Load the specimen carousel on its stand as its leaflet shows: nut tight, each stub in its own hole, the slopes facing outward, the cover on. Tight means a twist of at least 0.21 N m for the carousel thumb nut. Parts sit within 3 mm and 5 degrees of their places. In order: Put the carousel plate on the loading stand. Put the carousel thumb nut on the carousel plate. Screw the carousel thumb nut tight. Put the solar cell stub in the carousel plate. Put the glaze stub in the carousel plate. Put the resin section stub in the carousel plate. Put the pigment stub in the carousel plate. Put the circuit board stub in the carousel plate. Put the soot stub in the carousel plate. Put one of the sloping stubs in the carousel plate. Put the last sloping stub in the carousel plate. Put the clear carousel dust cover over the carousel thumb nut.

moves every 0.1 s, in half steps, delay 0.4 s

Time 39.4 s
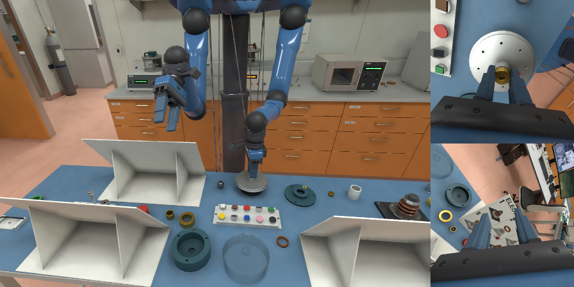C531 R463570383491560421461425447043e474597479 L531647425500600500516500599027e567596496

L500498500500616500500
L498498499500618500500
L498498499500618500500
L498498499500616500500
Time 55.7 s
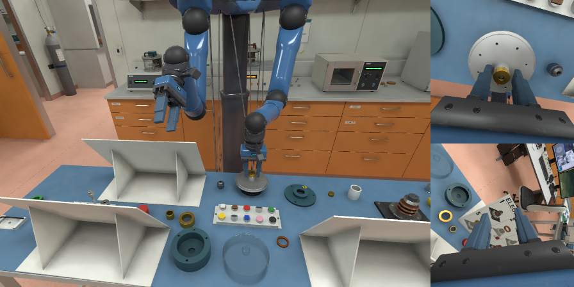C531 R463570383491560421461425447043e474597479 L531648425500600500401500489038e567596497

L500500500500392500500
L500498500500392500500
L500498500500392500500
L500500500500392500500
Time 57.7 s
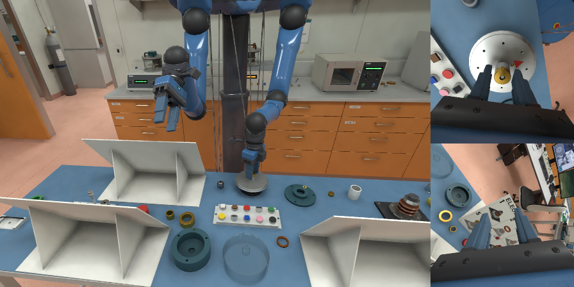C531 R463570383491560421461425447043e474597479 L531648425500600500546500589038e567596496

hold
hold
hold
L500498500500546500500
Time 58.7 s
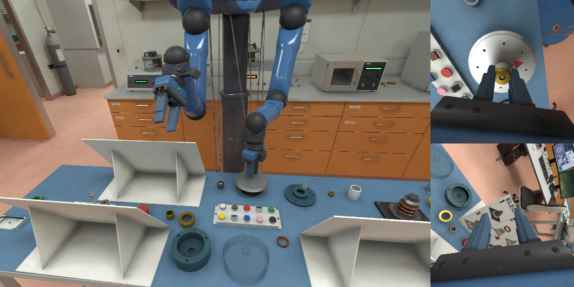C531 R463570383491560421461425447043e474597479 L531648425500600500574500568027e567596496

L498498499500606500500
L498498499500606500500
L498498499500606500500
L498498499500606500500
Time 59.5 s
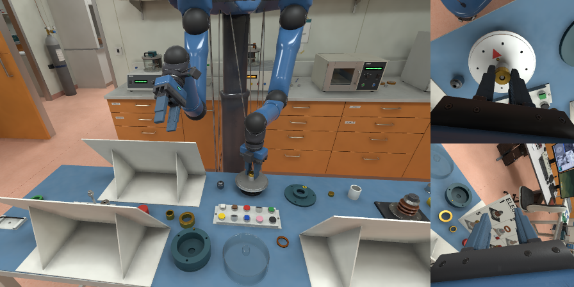C531 R463570383491560421461425447043e474597479 L531648425500600500564500423027e567596496

L498498499500606500500
L500498500500606500504
L501498498500606500500
L501498498500608500500
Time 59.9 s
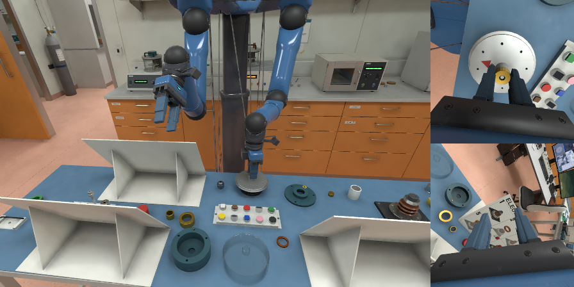C531 R463570383491560421461425447043e474597479 L531648425500600500489500401028e567596496

L498498499500600500500
L497500500500562500500
L499500502500524500500
hold
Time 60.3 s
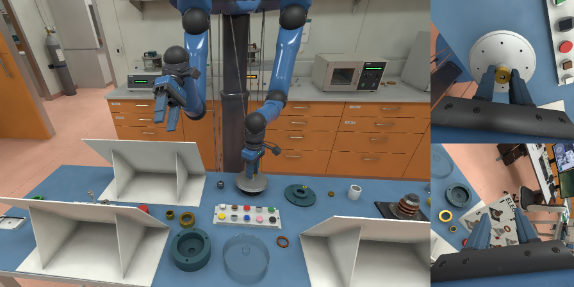C531 R463570383491560421461425447043e474597479 L531648425500600500420500440027e567596496

hold
L500500500500526500500
L499500502500552500500
L499500502500560500500
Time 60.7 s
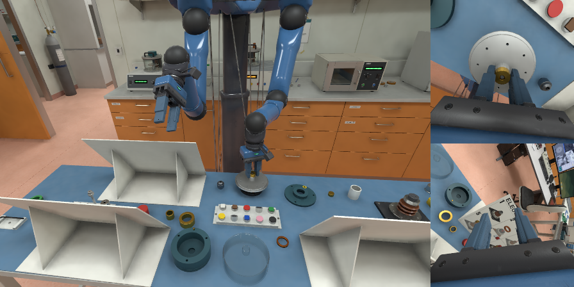C531 R463570383491560421461425447043e474597479 L531648425500600500404500474027e567596496

L500500500500558500500
L498500499500536500500
L500500500500514500500
hold
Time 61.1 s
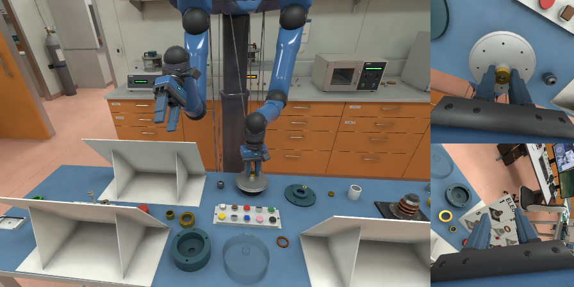C531 R463570383491560421461425447043e474597479 L531648425500600500400500498028e567596497

hold
R523506500501492511494 L500500500500500500515
R547516496503480525500 L500496500500500500513
R561530495507464546500 L500482500
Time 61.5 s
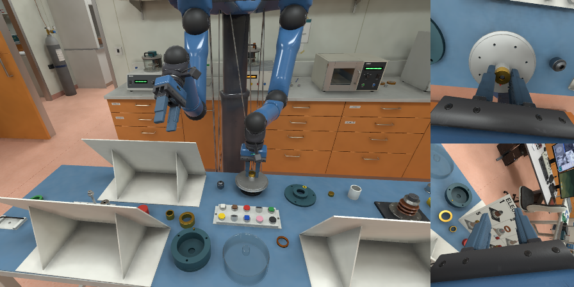C531 R463570383491560421461425447043e474597479 L531648425500600499402500520027e567596497

R565538496509448566500 L504464501500498500500
R562540499508440573500 L529452508496494499500
R557538499510438574500 L560456515493488497500
R551538500508438576500 L583458518487482494500
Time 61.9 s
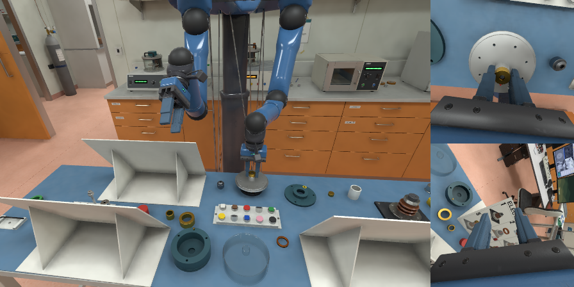C531 R469573383491561421477421442037e477599482 L531648425500600500402500520028e567596496

R548538497508438576500 L596462518481474492500
R547538496508436576500 L602466517475470493500
R544538497508436576500 L603466518472466493500
R540538498507438575500 L603466518471464495500
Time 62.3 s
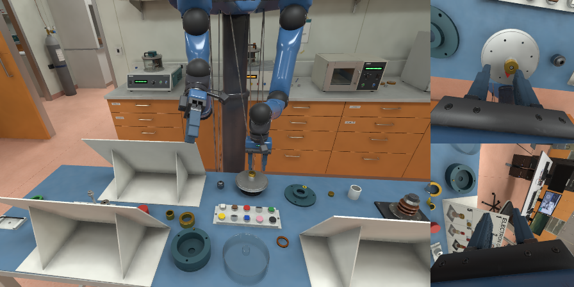C531 R482582382493562422548433443037e481600487 L540638427502600495401502514040e572599502

R538538500507438575500 L603468518470464496500
R538538500507436575500 L604470517466464498500
R537536499507436575500 L604470517464464500500
R535538497507436575500 L604470517465466503500
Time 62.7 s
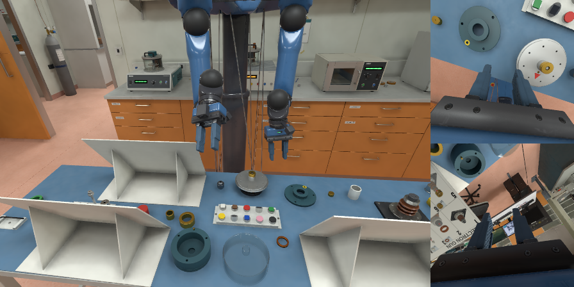C531 R493591381494562422595480477037e483601491 L562630431509597477401507489040e580604517

R532542498507436575500 L606470518466468504500
R532542498505436573500 L605472520466470504500
R532542498505434573500 L603476518468472505500
R531542499505434573500 L600480519469476506500
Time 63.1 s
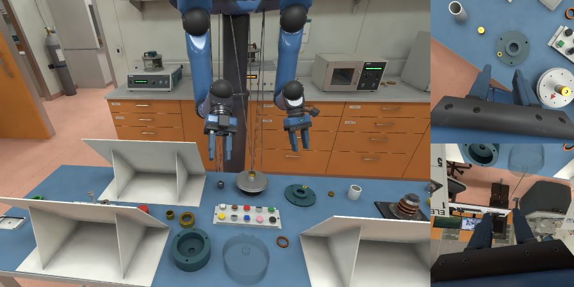C531 R501599381496563423590536525037e485602493 L585623435518588457407500462040e585605534

R530544501505436573500 L596484521475480506500
R528548500503436574500 L576494517482488503500
R528550497503434574500 L551506510492494501500
R527552498504434572500 L527508504
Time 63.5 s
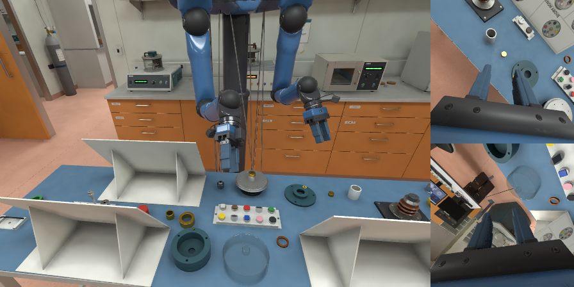C531 R508609380498565424535572560037e486602495 L608617439525577441418484445040e581604547

R525554497504434572500 L510502500498498499500
R524558499504434572500
R521562499501434572500
R518570499502434571500
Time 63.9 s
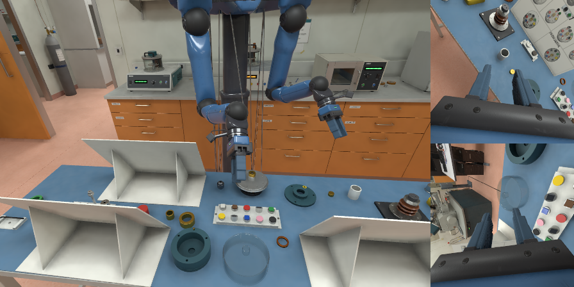C531 R515620380498565424461569561037e486603496 L623617442528571435423476441040e577603549

R516574502502438565500
R510564500501456547500
R504550501500476526500
R502526501500490510500
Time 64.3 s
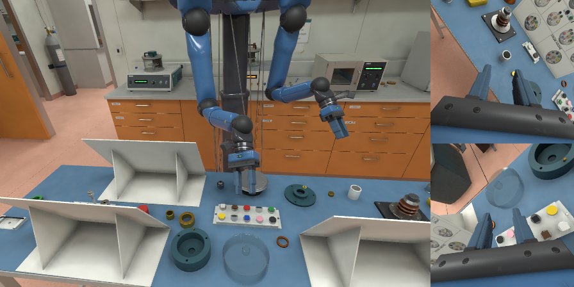C531 R520634379500566425408530527037e487602496 L623617442528570435423476440040e577603549

hold
hold
R500518500501500498494
R498536499
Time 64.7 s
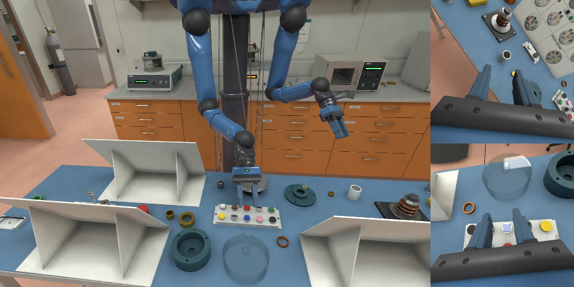C531 R522647379500567426400500499037e488602495 L623617442529570435423476440040e577603549

R497540500
R499538502500500500504
R499534502
R500526500
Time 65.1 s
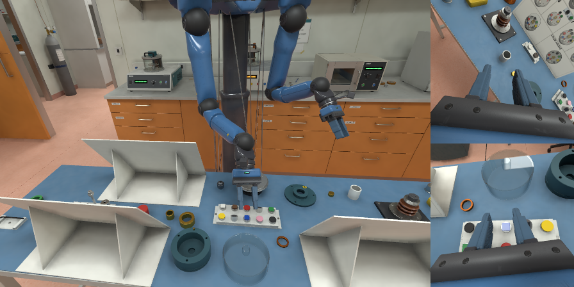C531 R522650380501567426400500499037e488602495 L623617442529570435423476440040e577603549

R500514500
hold
hold
R502498501500500500468
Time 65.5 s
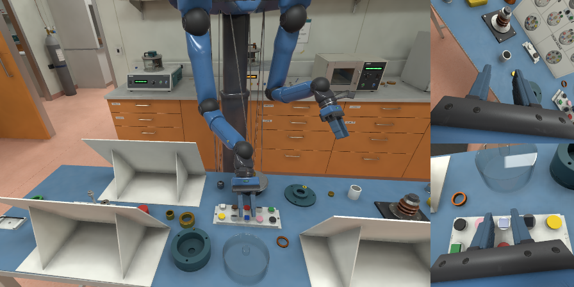C531 R521658380501567426400500499031e488602494 L623617442529570435423476440040e577603549

hold
R500500500
hold
hold
hold
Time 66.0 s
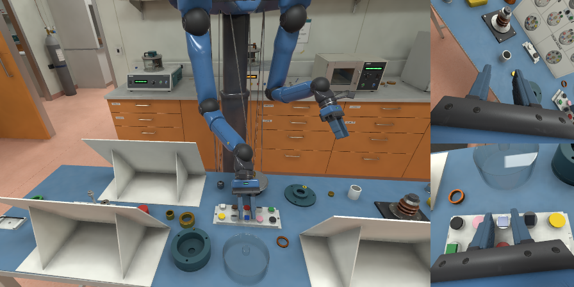C531 R522659380501567426400500499029e488602494 L623617442529570435423476440040e577603549

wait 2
R500486500
R500470503
R505456522500502500500
R512450546500506500500
R519448566500512500500
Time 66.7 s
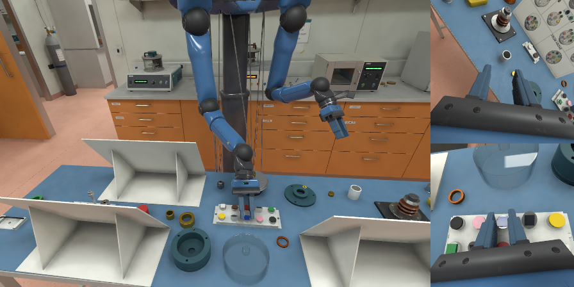C531 R522659380501567426400500499023e488602494 L623617442529570435423476440040e577603549

R523450577500516500500
R523454583500520500500
R522460584500522500500
R523466587500522500500
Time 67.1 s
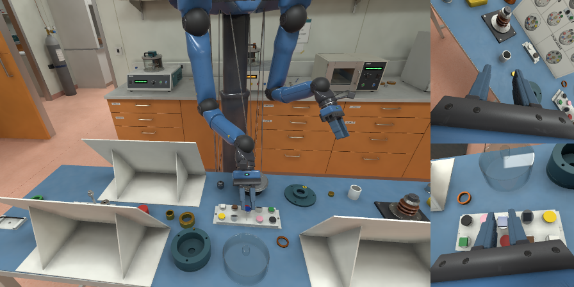C531 R523650385500567426400500501023e487603499 L623617442529570435423476440040e577603549

R524470588500520500500
R524480591502520501500
R526490592502520501500
R524512586500518500500
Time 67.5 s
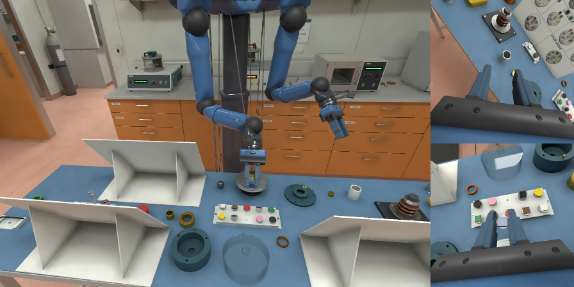C531 R529639405488567427401500517023e484605510 L623617442529570435423476440040e577603549

R521532573500516500500
R512542546500510500500
R505542519502506501500
R502534507
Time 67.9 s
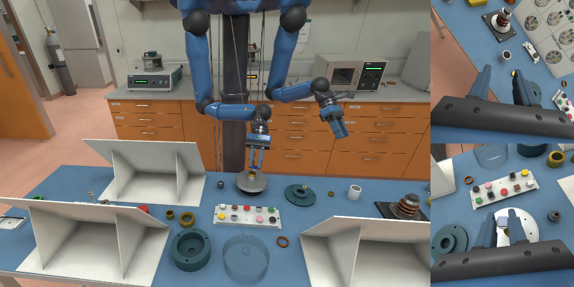C531 R534636425477567429405500531023e482605513 L623617442529570435423476440040e577603549

R502524501
R500514500
hold
hold
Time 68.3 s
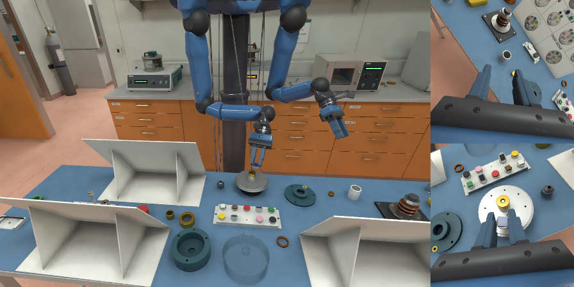C531 R536644434472567431407499537023e483605513 L623617442529570435423476440040e577603549

R500506500
R502514501
R502516501498498499500
R502514501
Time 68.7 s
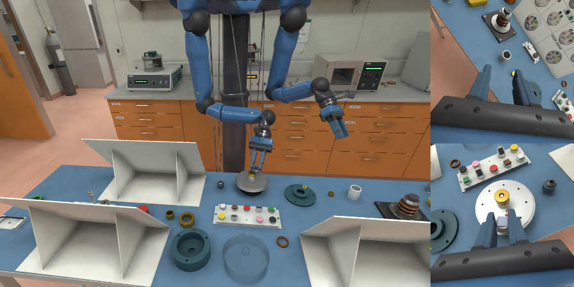C531 R536647434472567432407499537023e483605513 L623617442529570435423476440040e577603549

R500510500
hold
hold
hold
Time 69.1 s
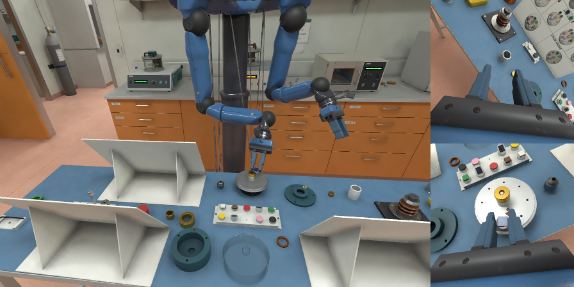C531 R537650434473567431407500537023e483605513 L623617442529570435423476440040e577603549

R500502500502500501515
R500502500502500501509
hold
hold
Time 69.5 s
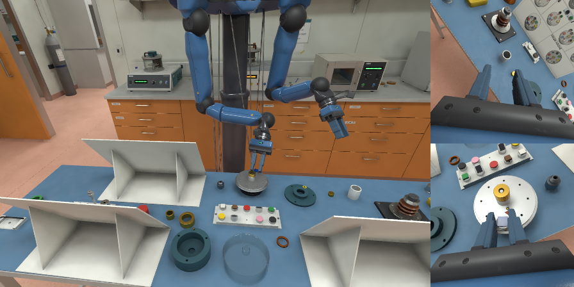C531 R537650434473567431407500537023e483605513 L623617442529570435423476440040e577603549

hold
hold
R500490500
R500474500
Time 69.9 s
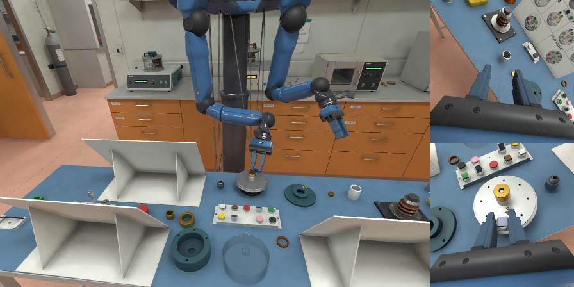C531 R537650434473567431407500537029e483605513 L623617442529570435423476440040e577603549

R491458493502504497500
R476446476506512492503
R458456456511522486500
R440482437516532480500
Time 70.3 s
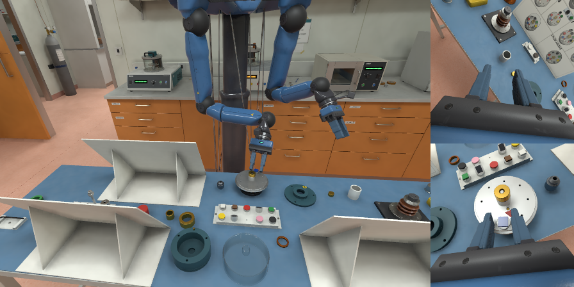C531 R537648434473567431407500537032e483605513 L623617442529570435423476440040e577603549

R431504427519538479500
R429516425520542478496
R429524428521546481500
R430530431521548483500
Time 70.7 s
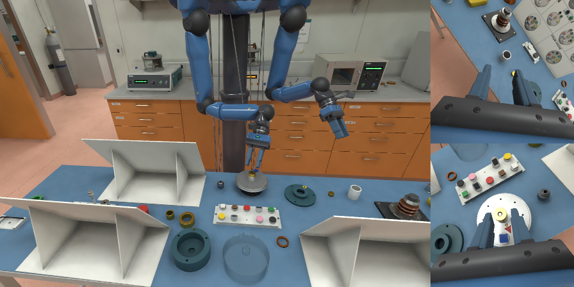C531 R528640425470576442414505551035e485605510 L623617442528570435423476440040e577603549

R432534431518546487506
R436538433516542490500
R445536444513532493500
R460530458508518496500
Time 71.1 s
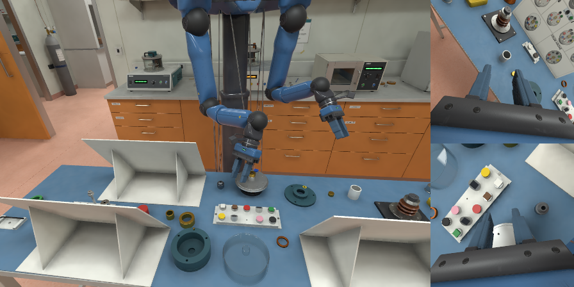C531 R512645408467588467438506578031e490602496 L623617442529570435423476440040e577603549

R476520476503508500500
R492508491500504500500
hold
hold
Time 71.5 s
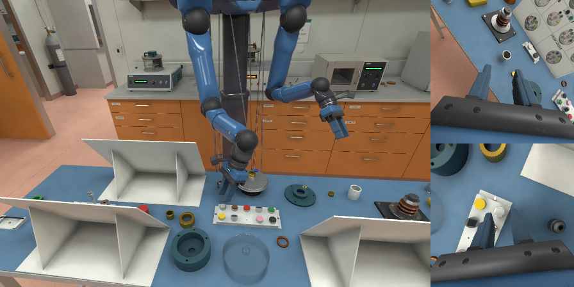C531 R500653396466593484459500591031e492597480 L623617442529570435423476440040e577603549

hold
hold
hold
hold
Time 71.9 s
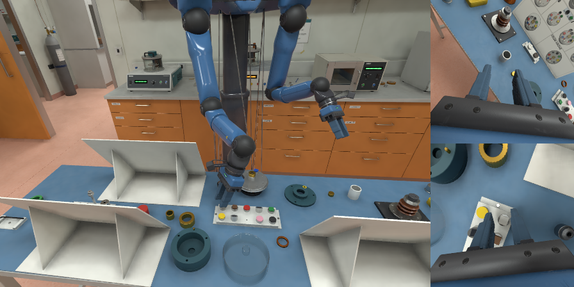C531 R499654395466593485461500592031e492596478 L623617442529570435423476440040e577603549

R500512500
R500524500
R500528500
R500524500
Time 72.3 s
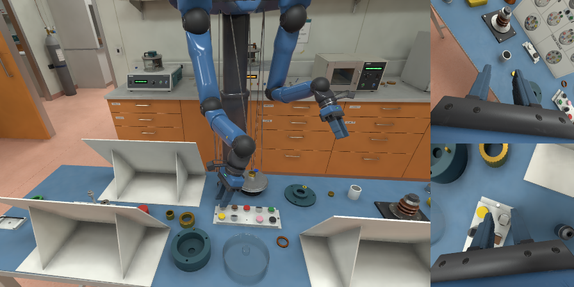C531 R499654394466593485461500592031e492596478 L623617442529570435423476440040e577603549

R500514500
R500504500
hold
R500498500500500500469
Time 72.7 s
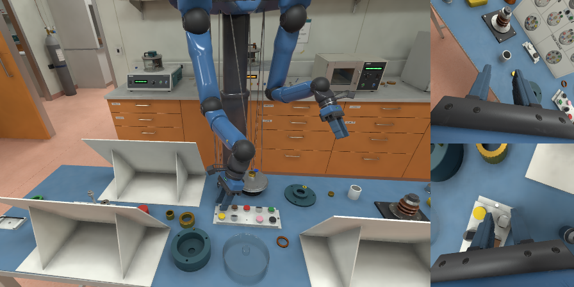C531 R499660395466593485461500592031e492596478 L623617442529570435423476440040e577603549

hold
R500500500
hold
hold
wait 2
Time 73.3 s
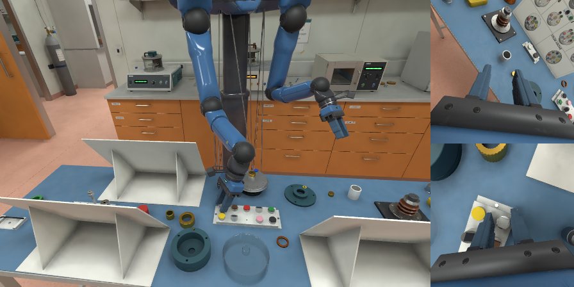C531 R499660394466593485461500592024e492596478 L623617442529570435423476440040e577603549

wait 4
R498502499
hold
hold
hold
R500486500
R503472502
R515460520500496500500
